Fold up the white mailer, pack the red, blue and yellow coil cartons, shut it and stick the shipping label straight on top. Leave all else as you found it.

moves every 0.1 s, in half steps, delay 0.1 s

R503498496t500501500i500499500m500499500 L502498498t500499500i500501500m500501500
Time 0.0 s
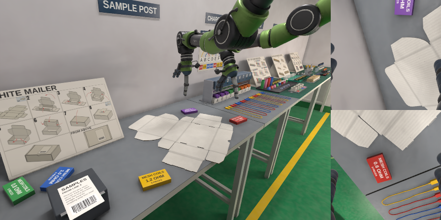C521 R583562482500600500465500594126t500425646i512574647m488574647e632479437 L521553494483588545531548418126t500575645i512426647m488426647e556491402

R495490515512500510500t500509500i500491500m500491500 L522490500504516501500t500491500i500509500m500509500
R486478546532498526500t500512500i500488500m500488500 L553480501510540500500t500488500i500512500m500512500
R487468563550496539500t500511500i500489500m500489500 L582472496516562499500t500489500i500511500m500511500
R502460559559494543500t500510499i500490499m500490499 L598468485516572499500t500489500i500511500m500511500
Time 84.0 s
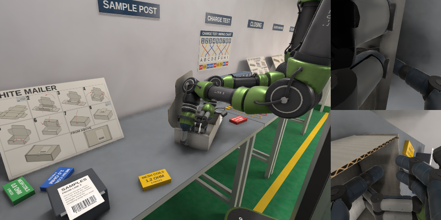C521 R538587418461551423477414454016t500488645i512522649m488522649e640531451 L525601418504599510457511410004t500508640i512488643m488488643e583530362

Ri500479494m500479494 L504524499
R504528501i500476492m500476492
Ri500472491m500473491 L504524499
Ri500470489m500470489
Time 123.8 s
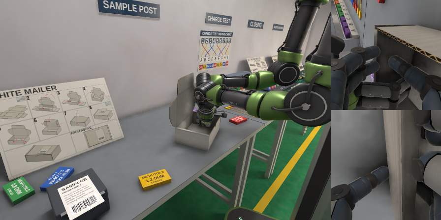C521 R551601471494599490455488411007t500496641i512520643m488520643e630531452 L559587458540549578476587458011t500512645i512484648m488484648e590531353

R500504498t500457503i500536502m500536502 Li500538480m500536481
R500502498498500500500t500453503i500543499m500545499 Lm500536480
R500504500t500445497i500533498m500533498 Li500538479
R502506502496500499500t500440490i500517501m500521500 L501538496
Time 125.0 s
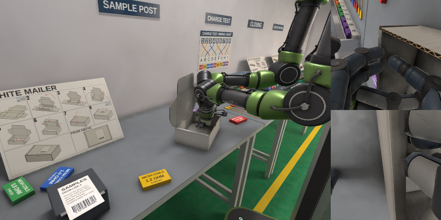C521 R551599469493599487455485412118t500429644i512565647m488564647e631531452 L559586458540549578476587457005t500512645i512490646m488491646e590531353

R497494495496500501500t500506502 L480466462i500503499m500503499
R501480496 L467448433i500483510m500484509
R507450497t500501500 L458436405i500479511m500480510
R510416500t500499499 L448424391i500479510m500479510
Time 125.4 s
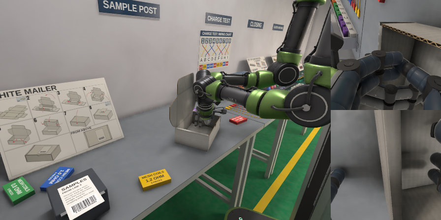C521 R550598469493599485455483412111t500436646i512565647m488564647e632531452 L556583453539553576476585453000t500515646i512510636m488510636e592531351

R512386500t500498499 L441418384500500502500
R517380507504508503500 L426424391496496509500
R528394527508522510500 L405440406490490523500
R552430550516536515500 L389458413481482537500
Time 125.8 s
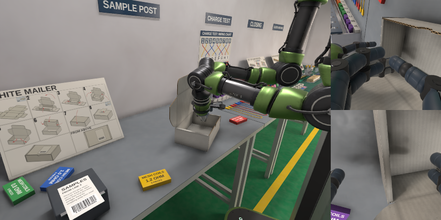C521 R552582469491599485455483412112t500435645i512565647m488564647e634531452 L547570436537553576475585453006t500513645i512490646m488490646e597531347

R586476566522548516500 L383476406474474546500
R618514566524552512500 L392490389467468551500
R641536555523548506500 L412502367461466550500
R652542537520542502500 L439510349456466543500
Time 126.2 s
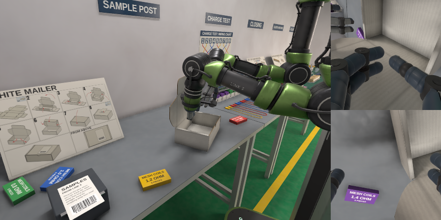C521 R562575478482598498437487423113t500434645i512565647m488564647e645531450 L528565421516568572464571440007t500513645i512489646m488489646e599531347

R655544521515534495500 L470516338453468536500
R657542506512530490500 L501524336453472526500
R657540495509524485500 L531530339454476518500
R636532490506518487500 L544528364459482511500
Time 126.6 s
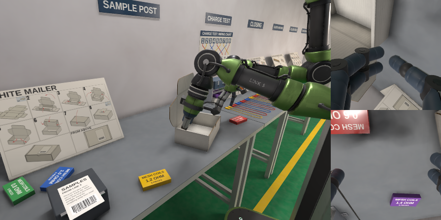C521 R590582484484598512421495439113t500434645i512565647m488564647e670526443 L521568392486585550465543417007t500513645i512489646m488489646e613528342

R589522489504510491500 L536518411472488507500
L520510455
R513504498
hold
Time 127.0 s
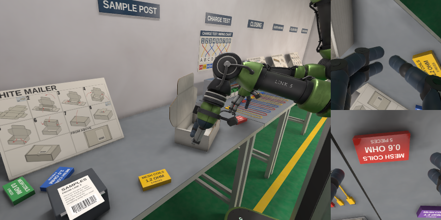C521 R604585482490598515417500444113t500434645i512565647m488564647e677522440 L526571378480591537469530410007t500513645i512489646m488489646e621525339

hold
hold
hold
L502498498
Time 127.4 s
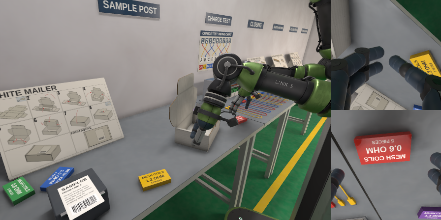C521 R604586482490598515417500444113t500434645i512565647m488564647e677522440 L526572378480591536469529409007t500513645i512489646m488489646e621525339

L503498496
hold
L502500498
hold
